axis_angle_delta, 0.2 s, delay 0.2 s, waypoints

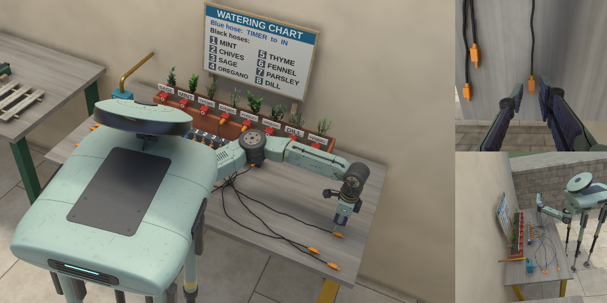R 401 -595 66, 0 0 -100, 98 -17 0, 26. Base. Camera -701 -386 1320, 72 14 -67, 25 -97 6

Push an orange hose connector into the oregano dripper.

position: 0.1 0.1 -2.8; rotation: 0.20 -0.42 0.89 0.8
base: 0.0 0.0 0.0
